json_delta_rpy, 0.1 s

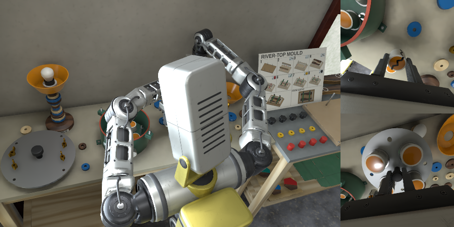R 565 -315 975, 0 0 -100, -14 -99 0, 23. L 442 -139 881, 0 0 -100, 29 -96 -1, 41. Base. Camera -272 316 1769, 60 -38 -71, -44 -89 11

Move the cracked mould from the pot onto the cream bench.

{"right": {"grip": 0.00}, "left": {"position": {"x": -0.7, "y": -0.8, "z": -18.5}, "grip": 0.35}}
